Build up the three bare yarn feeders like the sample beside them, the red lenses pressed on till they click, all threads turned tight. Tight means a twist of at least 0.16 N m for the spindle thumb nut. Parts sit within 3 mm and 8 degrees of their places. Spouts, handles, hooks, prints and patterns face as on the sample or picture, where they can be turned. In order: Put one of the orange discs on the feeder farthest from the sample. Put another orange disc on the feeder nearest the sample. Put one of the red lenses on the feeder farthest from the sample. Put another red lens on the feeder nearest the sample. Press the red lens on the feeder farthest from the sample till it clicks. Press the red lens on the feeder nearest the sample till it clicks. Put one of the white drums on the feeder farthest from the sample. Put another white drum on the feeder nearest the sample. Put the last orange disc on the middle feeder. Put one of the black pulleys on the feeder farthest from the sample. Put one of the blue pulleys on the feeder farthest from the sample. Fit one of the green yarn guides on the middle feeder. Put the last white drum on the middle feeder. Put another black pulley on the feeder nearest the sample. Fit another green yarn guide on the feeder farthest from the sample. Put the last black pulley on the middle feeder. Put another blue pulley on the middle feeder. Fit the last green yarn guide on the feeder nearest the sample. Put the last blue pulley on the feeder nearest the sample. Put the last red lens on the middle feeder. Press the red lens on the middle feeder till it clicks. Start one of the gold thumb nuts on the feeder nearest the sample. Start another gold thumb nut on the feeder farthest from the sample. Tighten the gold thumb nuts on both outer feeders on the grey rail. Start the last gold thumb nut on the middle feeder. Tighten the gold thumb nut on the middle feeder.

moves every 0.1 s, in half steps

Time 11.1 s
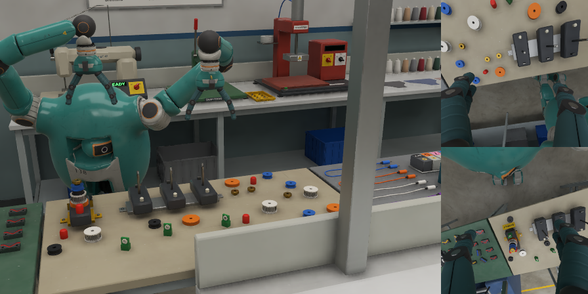C519 R393592634500600499600500504126t500425646i512574647m488574647e322557625 L490605627500600501400500495126t500575645i512426647m488426647e499570697

hold
B500501501
B500505503
B500509505
B500514507
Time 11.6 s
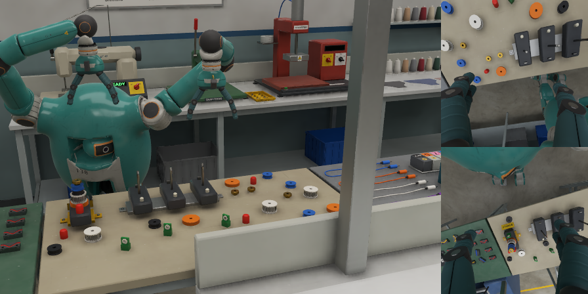C519 R394592634500600499600500505126t500425646i512574647m488574647e325557625 L491604628500600501400500495126t500575645i512426647m488426647e501570698

B500519510
B499523513
B499526515
B499529516
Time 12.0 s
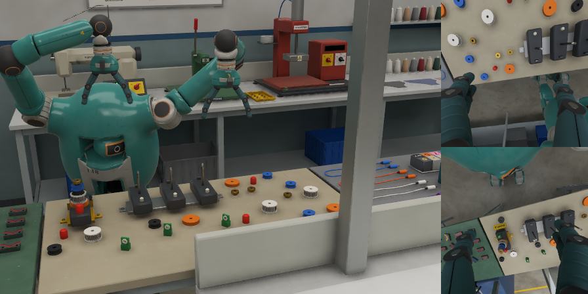C519 R407592636500600499600500509126t500425646i512574647m488574647e337557624 L504605633500600501400500491126t500575645i512426647m488426647e511570703

B499532518
B499533519
B499535520
B499536520
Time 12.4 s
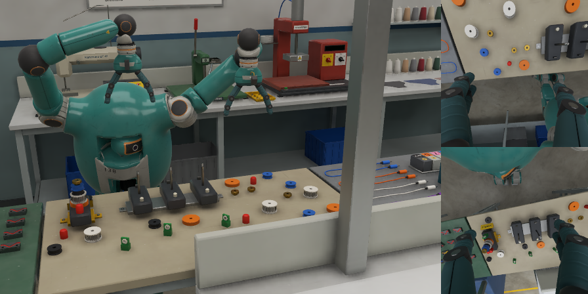C519 R426592639500600499599500515126t500425646i512574647m488574647e357557623 L523605642500600501401500485126t500575645i512426647m488426647e525570712

B499537521
B499537521
B499536520
B499535519
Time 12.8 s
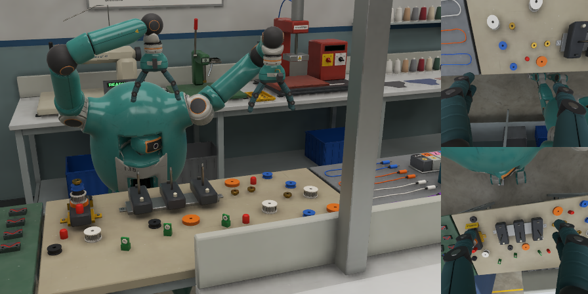C519 R447592644500600499598500521126t500425646i512574647m488574647e379557624 L544605653500600501402500479126t500575645i512426647m488426647e541570724

B499532518
B499530517
B499527516
B500524514
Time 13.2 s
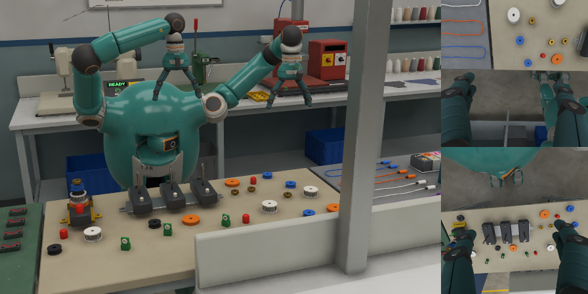C519 R464592649500600499597500526126t500425646i512574647m488574647e397557625 L560605663500600501403500474126t500575645i512426647m488426647e553570734

B500521512
B500516509
B500512506
B500507504
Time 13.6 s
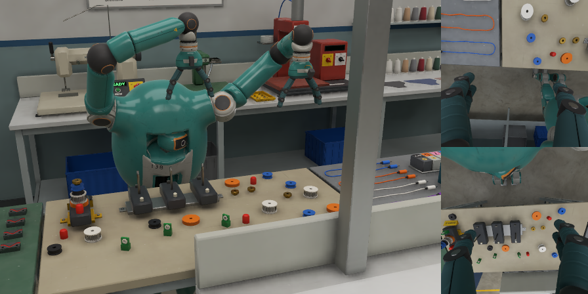C519 R473592652500600499596500529126t500425646i512574647m488574647e407557626 L569605669499600501404500471126t500575645i512426647m488426647e560570739

hold
hold
hold
hold
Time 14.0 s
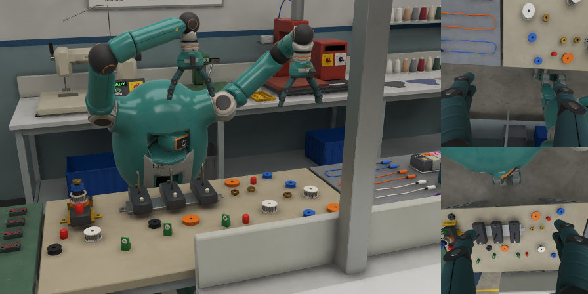C519 R473592653500600499596500529126t500425646i512574647m488574647e407557626 L569605670500600501404500471126t500575645i512426647m488426647e561570740

L508502497497500501500
L519502493494498504500
L529504490493496505500e522526495
L540508486490496506500e531536491
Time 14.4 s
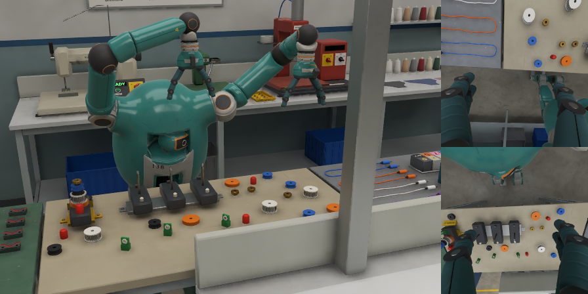C519 R473592653500600499596500529126t500425646i512574647m488574647e407557626 L572605668497600497405497469126t500575645i512426647m488426647e563573739

L552514479487496509500e536544486
L560520473486494511500e537550478
L563528466487494514500e540554468
L564536455489494514500e541560457
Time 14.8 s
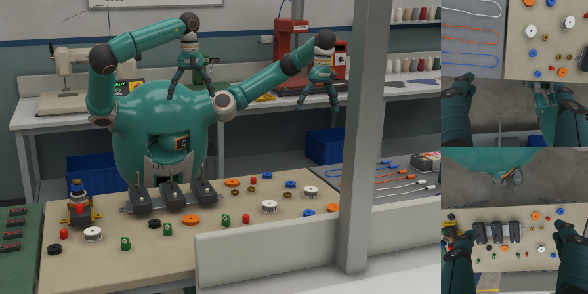C519 R473592653500600499596500529126t500425646i512574647m488574647e407557626 L585609662489598487407485467126t500575645i512426647m488426647e571583734

L562544445489494513500e539558443
L555552436493496510500e530554432
L545556424497498510500e524550418
L532556415500500509500
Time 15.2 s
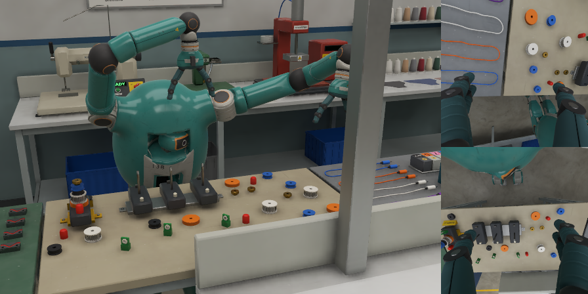C519 R474592653500600499596500529126t500425646i512574647m488574647e407557626 L596620648480596481410474465126t500575645i512426647m488426647e578596719

L519552409502502505500
L506546405506502501500e496524394
L493536403508504497500e484510395
L483522405510506494500e472496398
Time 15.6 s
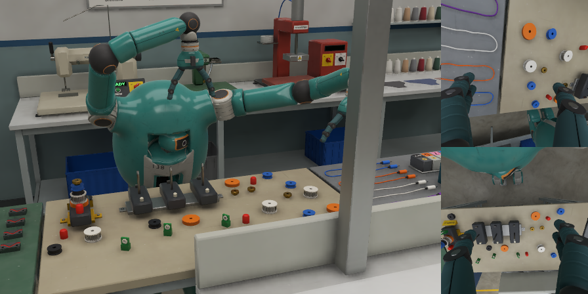C519 R474592653500600499596500529126t500425646i512574647m488574647e408557627 L598629627477596486410473466126t500575645i512426647m488426647e577602696

L477512414510506489500
L471500422509506486500
L470490432510506485500
L471480440510506483500
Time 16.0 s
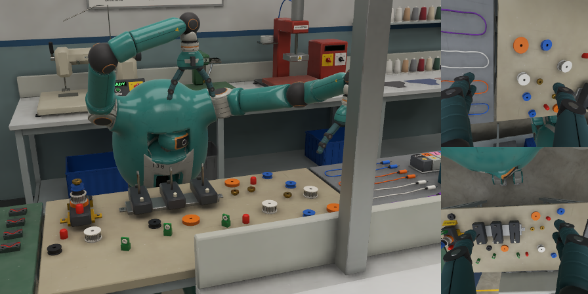C519 R474592653500600499596500529126t500425646i512574647m488574647e407557626 L592630610485599494406484469126t500575645i512426647m488426647e568599675

L471474450508504484500
L474472461505502485500
L481474471504502487500
L485480480503502488500
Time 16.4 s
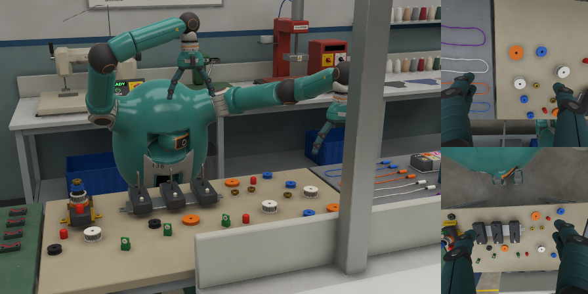C519 R473592653500600499596500529126t500425646i512574647m488574647e407557626 L588625602496600499405495470126t500575645i512426647m488426647e558593664

L490486489
L495492493501500498500
L499498497501500498500
L500500500
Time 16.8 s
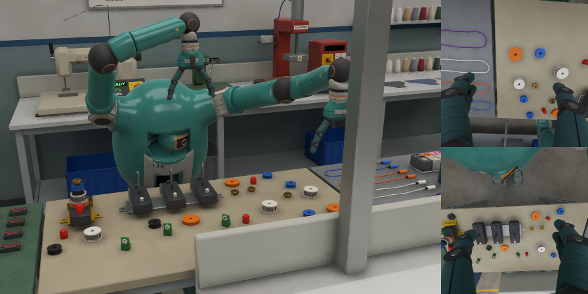C519 R474592653500600499596500529126t500425646i512574647m488574647e407557626 L586622599500600500404500471126t500575645i512426647m488426647e556591662

hold
hold
hold
R501516480t500503500i500497500m500497500 L500518496t500497500i500504500m500504500
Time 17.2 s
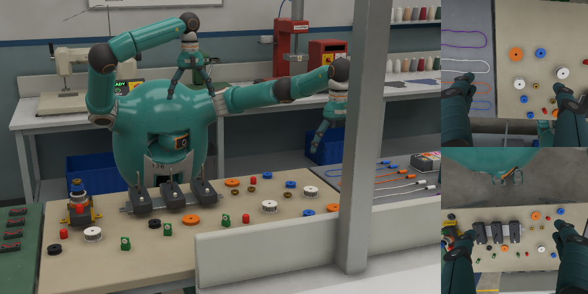C519 R474592652500600499596500529126t500425646i512574647m488574647e407557626 L586622599500600500404500471126t500575645i512426647m488426647e556591662

R501532461t500512500i500489500m500489500 L501540489t500488500i500512500m500512500
R501550438i500488500m500488500 L503564484t500488500i500512500m500512500
R501560425t500510499i500489499m500489499 L503576479t500490500i500511500m500511500
R501566419t500507499i500490499m500490499 L504584478t500493500i500511500m500511500
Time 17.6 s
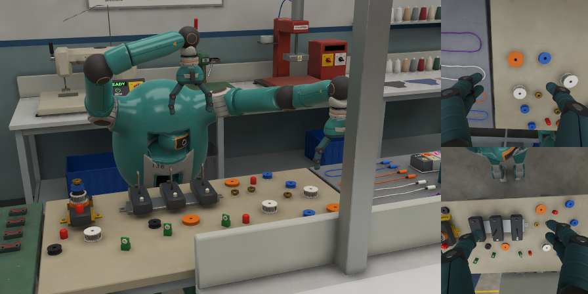C519 R474604638500600500596500529105t500438646i512560647m488560647e405564619 L586637595500600500404500471105t500562646i512440647m488440647e558598662

R501566419t500506500i500489500m500489500e483542467 L502586477t500494500i500511500m500511500
R501566420t500506500i500488500m500488500e483540472 L503582479t500494500i500511500m500511500e501534494
R501564420t500506500i500487500m500487500e489542472 L503572484t500494500i500511500m500511500
R501566419t500507500i500488500m500488500e489544472 L503554490t500493500i500511500m500511500
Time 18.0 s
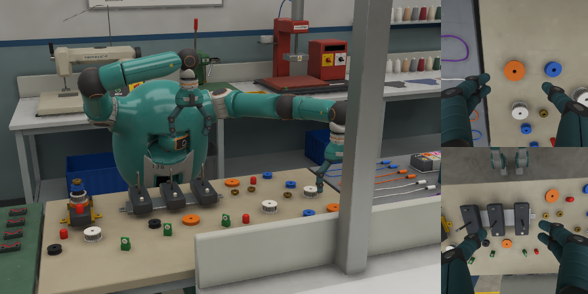C519 R474618620500600500596500529084t500445646i512546646m488546646e401574612 L587654592500600500404500471085t500555646i512453647m488453647e558606660

R501566419t500508500i500495500m500495500e490542475 L499538493t500492500i500510500m500510500
R501566420t500509500i500495500m500495500e493542479 L499520497t500491500i500505500m500505500
R501564420t500509500e496542480 Lt500491500i500503500m500503500
R502566421t500501500i500499500m500499500e500544482 L502500501t500491500
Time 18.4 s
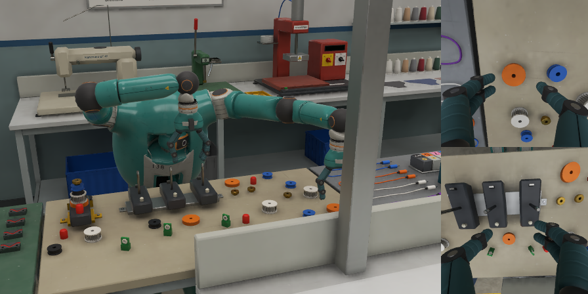C519 R474633602500600500596500529068t500455646i512540646m488540646e400583607 L587658591500600500404500471068t500545646i512460647m488460647e558609659

R502564421t500502500i500495500m500495500e502540486 Lt500500499i500504499m500504499
R501566419t500503500i500499500m500499500e506540487 Lt500499500i500501500m500501500
R501564419498502499500t500505500 Lt500497500i500503500m500503500
R502564423t500501500i500499500m500499500 Lt500488499i500507500m500507500
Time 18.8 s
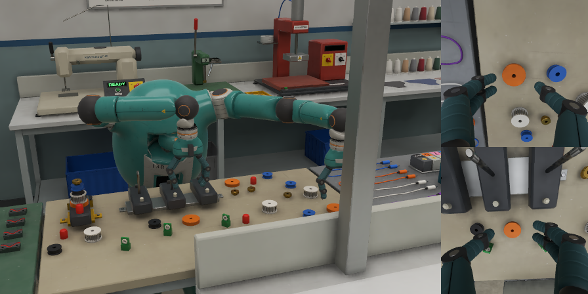C519 R474648585500600500596500529064t500458646i512538647m488538647e401592604 L587658591500600500404500471062t500541646i512462647m488462647e558609659

R501562429t500507499i500495499m500495499 Lt500498500i500501500m500501500
R502550450t500502500i500501500m500501500 Lt500501500i500497500m500497500
R501536474 Lt500504500
R501520489 Li500497500m500497500
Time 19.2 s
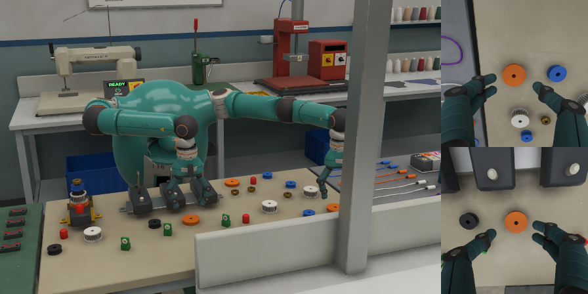C519 R474657575500600500596500529060t500461645i512538646m488538646e405600603 L587658591500600500404500471060t500540646i512462647m488462647e558609659

hold
R500500500
hold
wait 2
R502518501 L500520500
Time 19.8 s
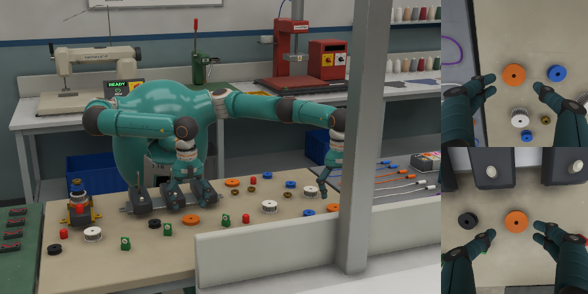C519 R474658575500600499596500529062t500460646i512539646m488539646e404601603 L587658591500600500404500471062t500540645i512461647m488461647e558609659

R502538501 L498538499
R502546501e504514497 L500544500
R503540499e503512499 L500540500
R502528501 L499528502
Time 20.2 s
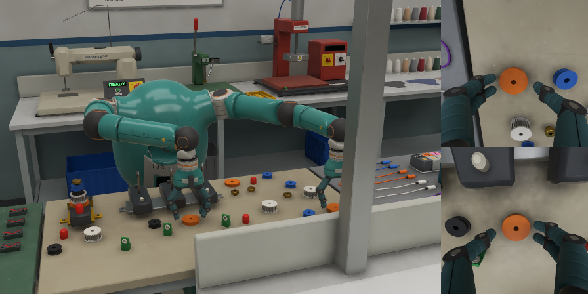C519 R475667575500600499596500529062t500460646i512539646m488539646e405604602 L586667591500600500404500471062t500540645i512461647m488461647e559613660

R500516500t500504500i500496500m500496500 L500516500t500496500i500504500m500504500
R499508502t500512500i500488500m500488500 L500508500t500488500i500512500m500512500
R500504500t500504500i500497500m500497500 L500504500t500496500i500503500m500503500
Rt500502500i500498500m500498500 Lt500498500i500502500m500502500
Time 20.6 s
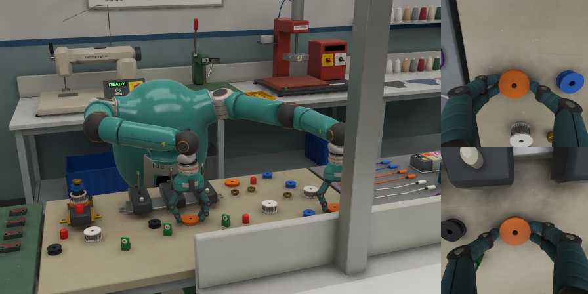C519 R475669575500600499596500529049t500467646i512533647m488533647e405605602 L586669591500600500404500471049t500534646i512468647m488468647e560614661

Rt500502500i500498500m500499500 L500502500t500497499i500502499m500502499
Rt500510498i500493499m500493499 Lt500490498i500508499m500508499
Rt500516496i500488498m500488498 Lt500484497i500513498m500513498
Rt500518495i500486497m500486497 Lt500483496i500514497m500514497
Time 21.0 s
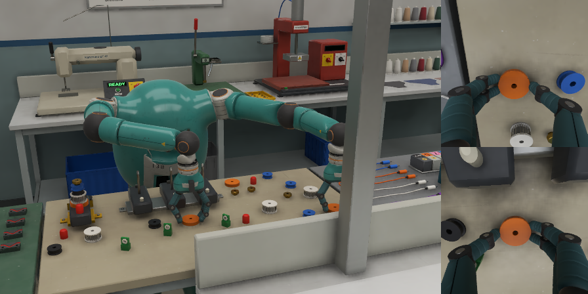C519 R475669575500600499596500529046t500469645i512532647m488532647e405605602 L586669591500600500404500471046t500532645i512469646m488469646e560614661

R499496502t500516496 L497496501t500483496
R493476505t500516496i500486497m500486497 L489480504i500513497
R481452511 L475460506
R457436524 L444454511m500513497
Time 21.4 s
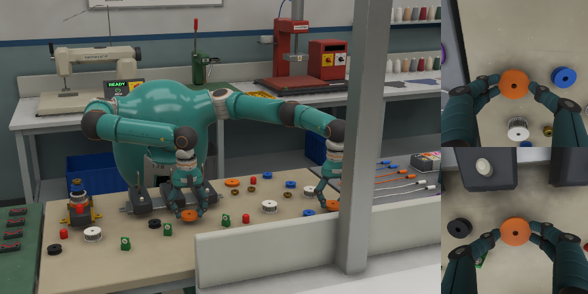C519 R473664576500600499596500529045t500469645i512532646m488531646e402603602 L584665592500600500404500471045t500532645i512469646m488469646e562612663

R435432538 L414460516
R426432542 L402466519500500500500
R426434544e420456510 L399470520
R424432543e422456515 L397470521
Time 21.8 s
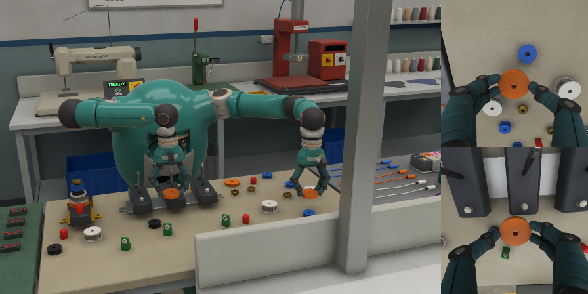C519 R460651584500600499596500529045t500469645i512532646m488531646e385594603 L566658596500600500404500471045t500532645i512469646m488469646e567610670

R423432545e424464519 L397468521
R423432545e422466524 L395466520
R426438544 L397468519
R435454538 L399468520
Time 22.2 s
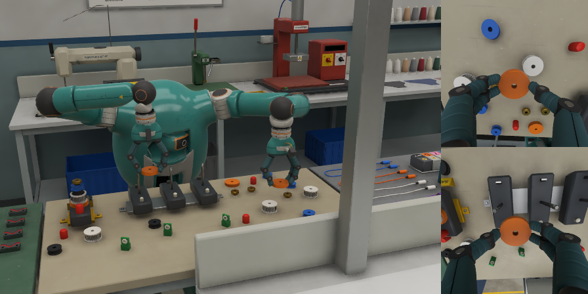C519 R441635595501600498596500528045t500469645i512532646m488531646e368586608 L541650601500600500404500471045t500532645i512469646m488469646e566607670

R445476531 L397470521
R464502520 L399470520e480482477
R481520511 L397468519e475466474
R494520504 L397470519e470466470
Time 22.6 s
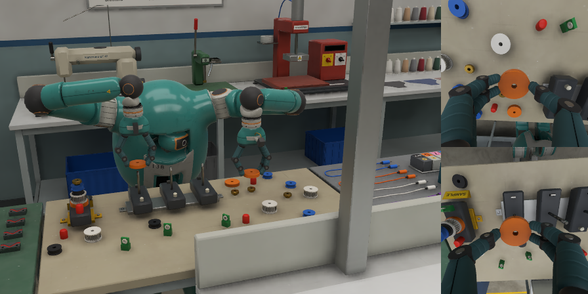C519 R433633600500600499596500529045t500469645i512532646m488531646e359586611 L521644606500600500404500471045t500532645i512469646m488469646e562602665

Re497500501 L397470519e465472467
L398470522e459474465
L398468522e455458469
L404468520e452460470
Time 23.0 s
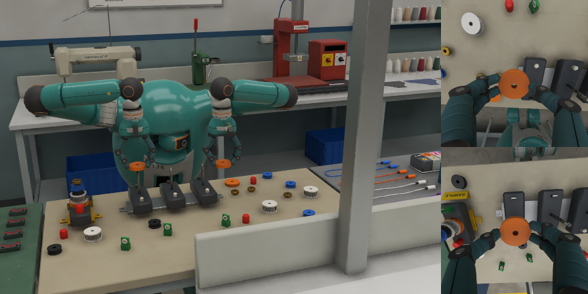C519 R433635600500600499596500528045t500469645i512532646m488531646e359586611 L496637612500600501404501471045t500532645i512469646m488469646e552594657

L414476518499500502500e452472470
L438494513
L463504507
L485508504
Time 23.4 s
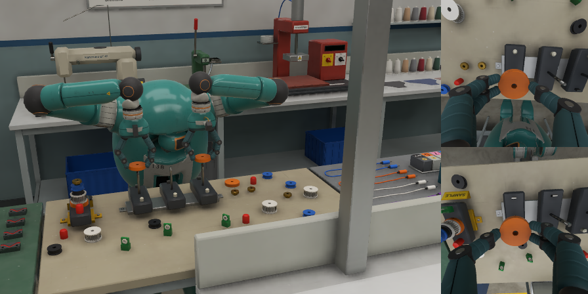C519 R433635600500600499596500529045t500469645i512532646m488531646e359586611 L482634615500600500404500471045t500532645i512469646m488469646e545591653

R500500500
hold
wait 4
L503500499
hold
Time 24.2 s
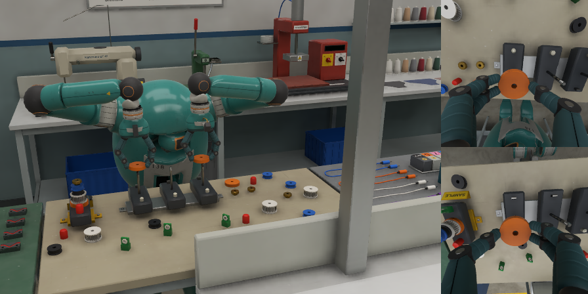C519 R433635600500600499596500528045t500469645i512532646m488531646e359586611 L482635615500600500404500471045t500532645i512469646m488469646e545591652

hold
hold
R500502500 L502502505
R498506499 L503504508
R498508499 L502504505
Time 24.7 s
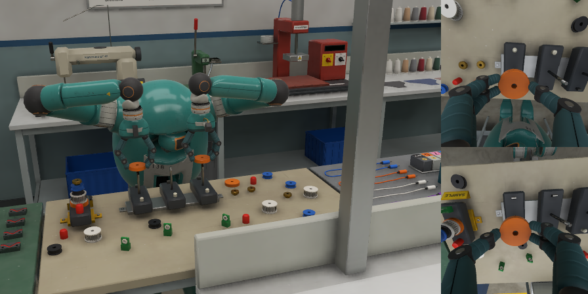C519 R432635600500600499596500528045t500469645i512532646m488531646e359586611 L482635616500600500404500471045t500532645i512469646m488469646e546591653

R500508500 L502504501
R500510500 L500506500
R500512500 L500508500
R500516500 L500508500
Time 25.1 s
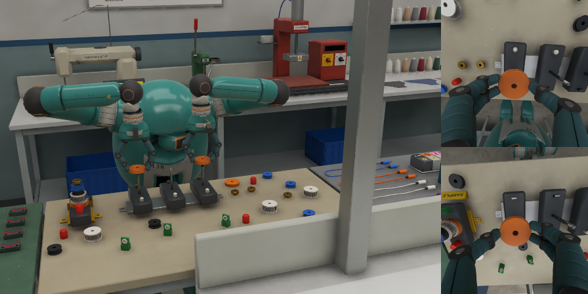C519 R432637600500600499596500529045t500469645i512532646m488531646e359587611 L482636616500600500404500471045t500532645i512469646m488469646e546592653

R500524500 L500510500
R500540500 L500516500
R500554500 L500526500
R500562500 L500542500
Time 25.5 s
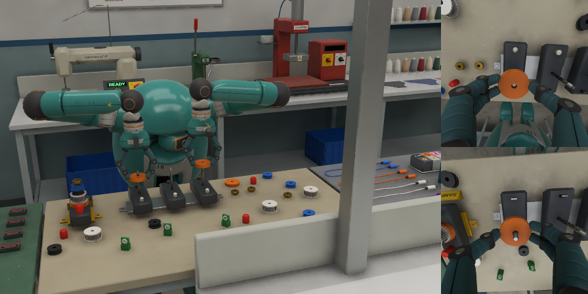C519 R432646600500600499596500529045t500469645i512532646m488531646e358591610 L482640616500600500404500471045t500532645i512469646m488469646e546594653

R500558500 L501554498
R500544500 L501560498
R500530500t500512497i500489498m500490498 L500560500
R500516500t500504499i500496499m500497499 L500546500498500499500
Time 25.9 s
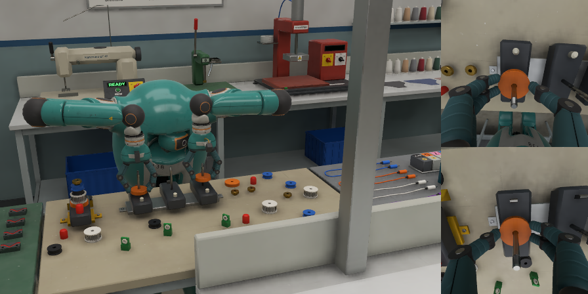C519 R432656600500600499596500529045t500469645i512532646m488531646e358595609 L482653616500600500404500471045t500532645i512469646m488469646e548601652

R500508500t500499500i500501500m500501500 L500530500t500487497i500510498m500510498
Rt500498500i500502500m500502500 L500514500t500496499i500503499m500503499
Rt500497500i500503500m500503500 L500506500t500501500i500499500m500499500
Rt500496500i500504500m500504500 Lt500502500i500498500m500498500
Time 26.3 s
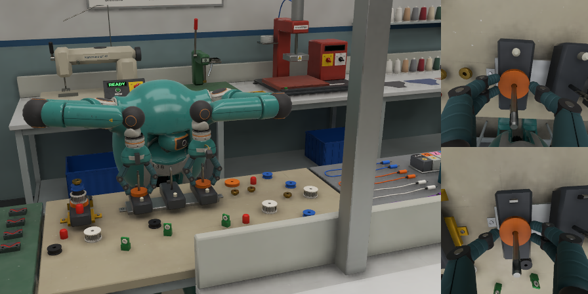C519 R432657600500600499596500529050t500466645i512534646m488533646e358596608 L482657616500600500404500471047t500533645i512468646m488468646e548603652

R500494500t500493500i500507500m500507500 Lt500503500i500497500m500497500
R500474500i500505500m500505500e502480505 Lt500504500i500496500m500496500
R500452500i500503500m500503500 L500494500t500506500i500493500m500493500
R498428499t500499500 L500472500i500495500m500495500
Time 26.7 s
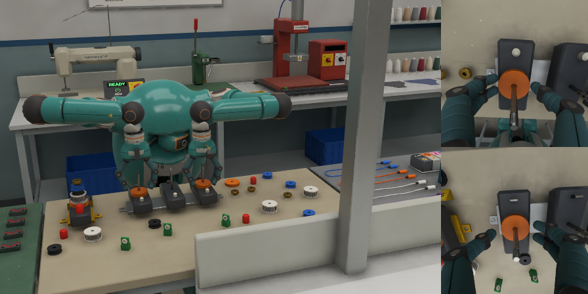C519 R432651600500600499596500529062t500460645i512539646m488539646e358592609 L482657616500600500404500471056t500537645i512464646m488464646e548603652

R494414495t500504500i500496500m500496500 L500446500
R482422482500502500500t500512500i500488500m500488500 L504420502
R470442470500504500500t500512500i500488500 L510410507t500496500i500504500m500504500e497452512
R453466455500504500500t500512500i500488500m500488500 L525426521t500488500i500512500m500512500e515460525
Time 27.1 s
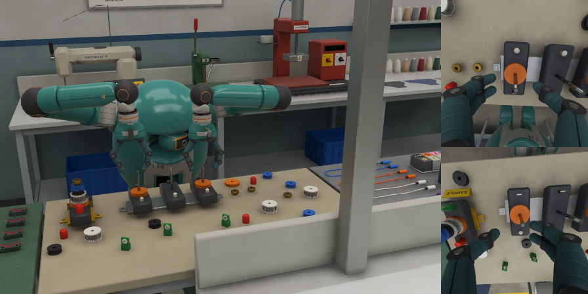C519 R429635596500600499596500527045t500469645i512531647m488531647e356587612 L483641617500600499404500471061t500539645i512462646m488462646e548595653

R440488440500504500500t500502500i500498500m500498500 L545454535t500488500e536476540
R433506432502504501500t500507498i500494499m500494499 L568484548t500488500i500512500m500512500e557494556
R431516431500504500500t500501500i500499500m500499500 L581510557t500497500i500502500m500502500e570508571
R429522430499506502500t500507499i500494499m500495499 L588526562t500492498i500506499m500506499e571514583
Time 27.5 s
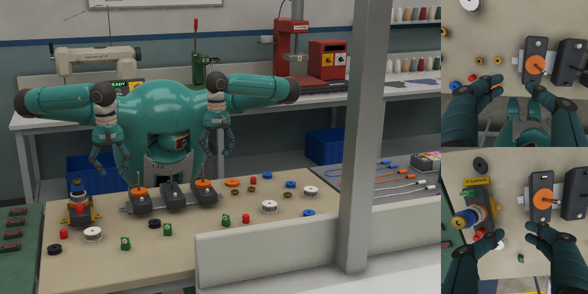C519 R414635582501600500597499524032t500476644i512525646m488525646e348590615 L497636626500600499404500471035t500526645i512474646m488474646e559593665

R429524430499506502500t500500501i500498500m500498500 L587534564t500499500i500501500m500501500e568516593
R429524430t500504499i500496499m500497499 L586538561t500493499i500505499m500505499e562514601
R431524431498504499500t500498501i500500501m500500501 L582538560t500501501i500501501m500501501
R433530432498506499500 L578548555t500496499i500503499m500503499
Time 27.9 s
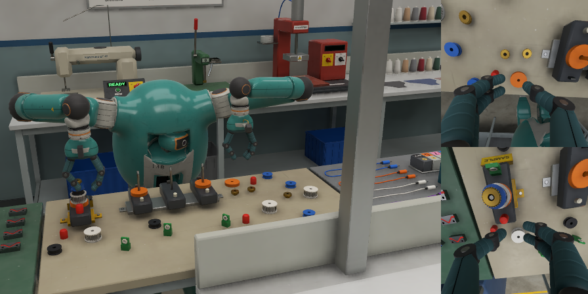C519 R399640567500600500598500521027t500478644i512522646m488522646e344593617 L516644640500600499404499471028t500522645i512477646m488477646e573596687

R436534436497506501500 L566554547t500502501i500500501m500500501
R444546446499504502500e500512496 L543554530
R456558457499504502500 L520546514
R475554474 L505526503501500498500
